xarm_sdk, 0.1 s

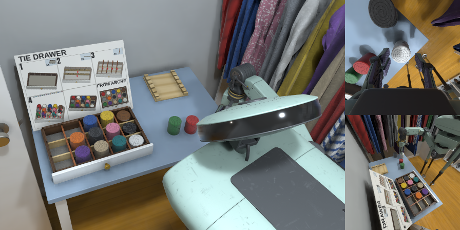R 447 -371 93, 0 0 -100, -91 -41 0, 62. Base. Camera -74 469 1056, 49 -50 -72, -61 -78 12
arm.set_servo_cartesian([446.6, -371.4, 92.8, -180.0, 0.0, -66.0])
arm.set_gripper_position(441)
base.move(0.0, 0.0, 0.0)

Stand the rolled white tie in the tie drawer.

arm.set_servo_cartesian([448.7, -366.8, 81.8, -180.0, 0.0, -65.5])
base.move(0.2, 0.0, 0.0)
